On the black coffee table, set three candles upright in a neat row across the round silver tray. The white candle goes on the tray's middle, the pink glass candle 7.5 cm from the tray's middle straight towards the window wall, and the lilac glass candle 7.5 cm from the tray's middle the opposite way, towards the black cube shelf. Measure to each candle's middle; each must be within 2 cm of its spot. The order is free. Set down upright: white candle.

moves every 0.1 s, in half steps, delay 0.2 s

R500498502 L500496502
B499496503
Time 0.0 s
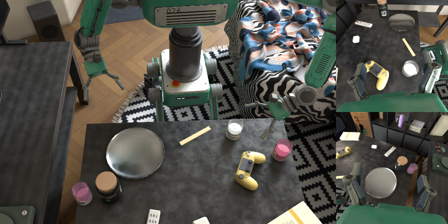C554 R444743444531550419405510469116e461640500 L582775436419556481469487594116e648682499

B497484510
B495469520
R487502501 L489494501 B493455528
B492447533
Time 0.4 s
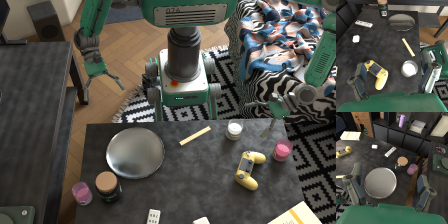C554 R441743442534551421407509465116e456640499 L580775439420556478465486593116e643681503

B491444535
B491447534
B493456530
B495467523
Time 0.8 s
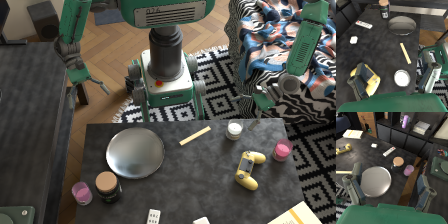C554 R429744435542550424410510457116e438640493 L567775446423557471457487589116e624681517

B496481514
hold
hold
hold
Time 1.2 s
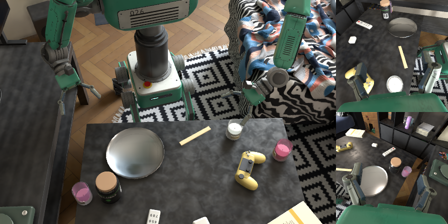C554 R425744432546550427413510453116e434640491 L563775449424557467452487587116e617682524

hold
hold
hold
hold
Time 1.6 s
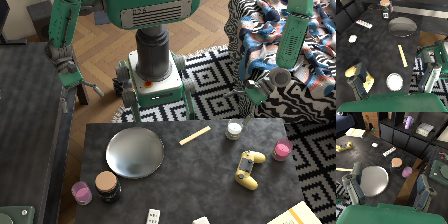C554 R427743433545550426412510453116e434640491 L564775449424556467453487587116e617682523

hold
hold
R497504495503494503478
R493512488507488506500
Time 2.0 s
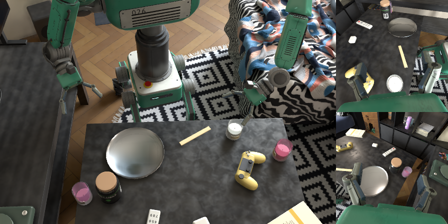C554 R426744432546551427413510452116e433640491 L564775449424556467453487587116e617682523

R488520481512482511500
R486528474515476514500
R483532469514474516500
R479536468514472516500
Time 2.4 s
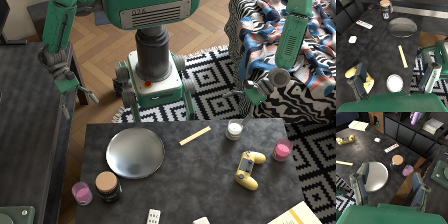C554 R424748428550560437419508442094e431642487 L564775449424556467453487587116e617682523

R478538465514472518500
R477542461512472519500
R478546455510470517500
R475548452508470517500
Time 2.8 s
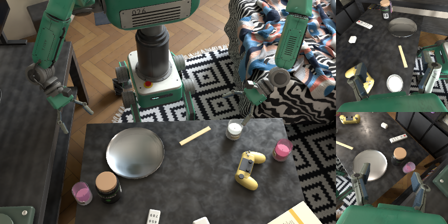C554 R419759419553574458435504424094e429650477 L564775449424556467453487587116e617682523

R472554447506472516500
R470560441505472514500
R469566436500476508500
R467568436497480503500
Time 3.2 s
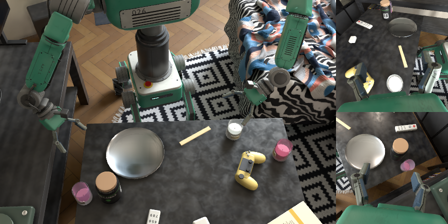C554 R414770408553581473451502413094e426665465 L564775449424556467453487587116e617682523

R467570436497486497500
R469572436494490492500
R473570444491496487500
R479564453490502483500
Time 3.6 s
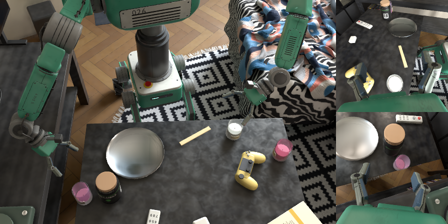C554 R407786393557580478462501407094e416685454 L564775449424556467452487587116e617682523

R487550470491504485500
R495534486493504488500
R500512498
R500500502
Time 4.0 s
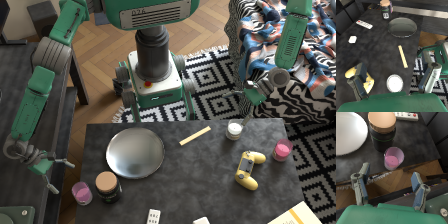C554 R404799386565572474462501408094e405701451 L564775449424556467453487587116e617681523

hold
hold
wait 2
R501494502
R501492502
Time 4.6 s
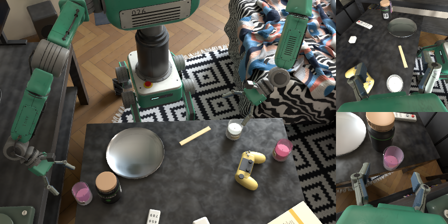C554 R404799386565571473461500408094e405701451 L564775449424556467453487587116e617682523

hold
R501496502
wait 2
R513512497
R527530492
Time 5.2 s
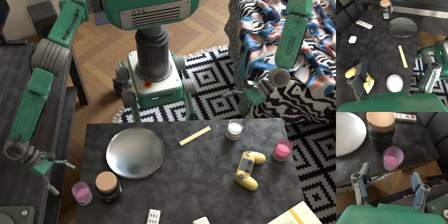C554 R404798386565571473461500408094e405701451 L564775449424556467453487587116e617682523

R540546488500502500500
R548552483
R548550483
R543542484
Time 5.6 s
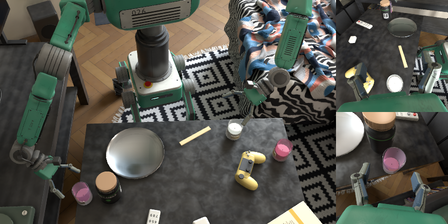C554 R412808383565571473461501408094e408709450 L564775449424556467453487587116e617681523

R532528488
R520518493498500501460
R511508499498500501460
R504502501500500500460
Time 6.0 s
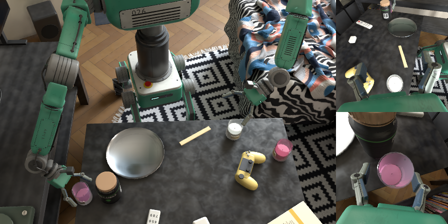C554 R419816380564571473461500408094e411717450 L564775449424556467453487587116e617681523

hold
R500496500500500500460
R500494500500500500460
R501496502500500500490
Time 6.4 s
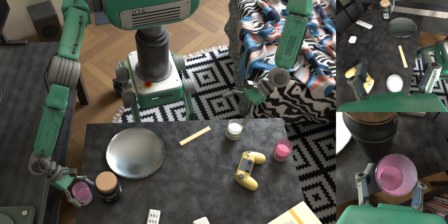C554 R419817380564571473461500408061e411718450 L564775449424556467453487587116e617681523

R501496502500500500490
R501496502500500500490
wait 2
R500474502
R500450502
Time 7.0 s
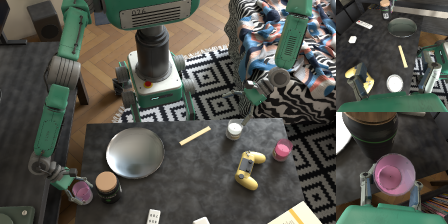C554 R420817380564571473461500408061e412718450 L564775449424556467453487587116e617681523

R500420500
R500400502
R501386502
R505386505e511416513
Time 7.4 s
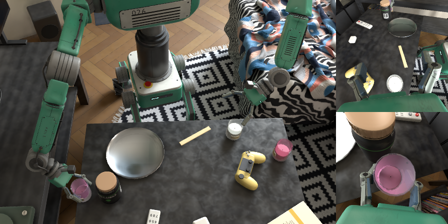C554 R419805380564571472460500408061e414705450 L564775449424556467453487587116e617681523

R510388509
R519392513
R537400524500500500500
R555414537
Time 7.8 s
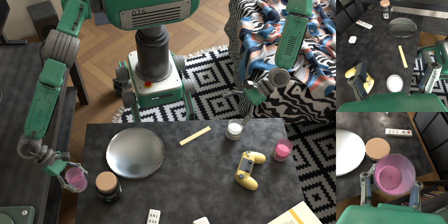C554 R422779381564572472460500408061e418685454 L564775449424556467453487587116e617682523

R572444549500502500500
R583474554500504500500
R588500558500506500500
R586518557500508498500
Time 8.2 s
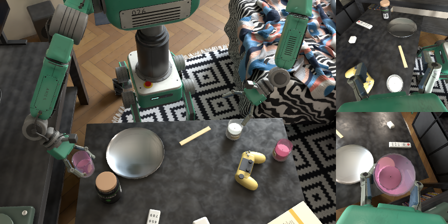C554 R434767389563572471459499409061e430669463 L564775449424556467453487587116e617682523

R583534556500508498500
R577544553500508500500
R570558549500510500500
R561570543500510500500
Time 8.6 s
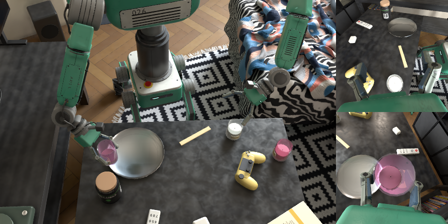C554 R453773401562571467453500412061e442667468 L564775449424556467453487587116e617682523

R547584535500508500500
R533590525500508500500
R519592515500508498500e515574473
R508584508500508498500e505574472
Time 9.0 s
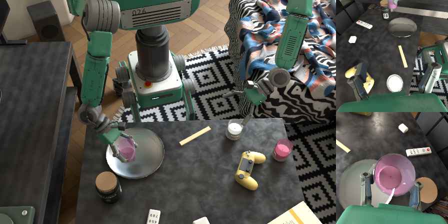C554 R466790410559572463447499415061e451678466 L564775449424556467453487587116e617682523

R501564504500506500500e503560480
R500538502500504500500
R498516501
hold
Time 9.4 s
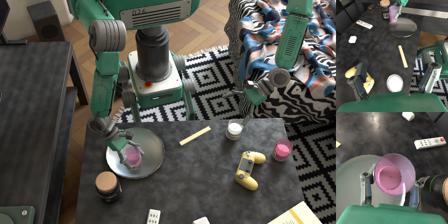C554 R468808411558571460443500418061e452691462 L564775449424556467453487587116e617681523

hold
hold
hold
hold
hold
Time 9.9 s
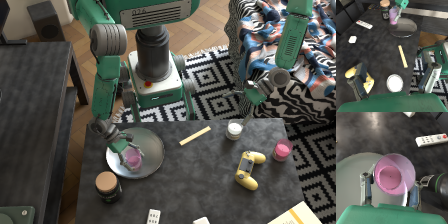C554 R468809411557571460443500418061e452691461 L564775449424556467453487587116e617681523

R496496501
hold
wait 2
R500506502
R500516502
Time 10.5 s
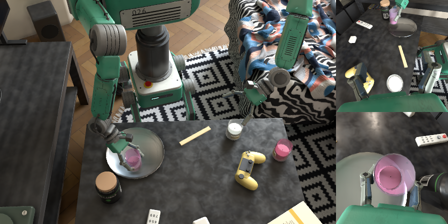C554 R467809411557571460443500418061e452691461 L564775449424556467453487587116e617681523

R500522500
R500522500
R500516502
R500512502500500502533
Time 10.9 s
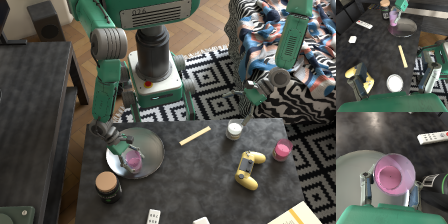C554 R468814411558571460443500418061e452696460 L564775449424556467453487587116e617681523

hold
R498500501
hold
hold
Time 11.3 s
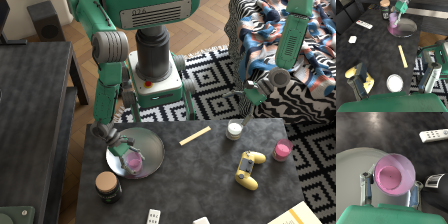C554 R468816411557572460443499418076e453698460 L564775449424556467453487587116e617681523

hold
R500498502
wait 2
R487484509 L504504509499494498482
R471468517 L513514520500486494500
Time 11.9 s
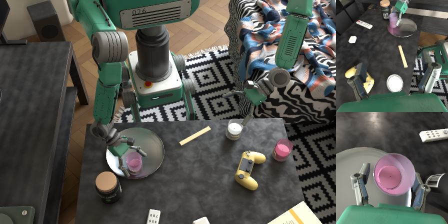C554 R468816411557572460443500418094e453698460 L564775449424556467453487587116e617681523

R450450524 L525524533501478490500
R434440531e467448500 L531532541499472487500
R424434532 L532536543499468487500
R420434531500500498500 L532540543502466486500
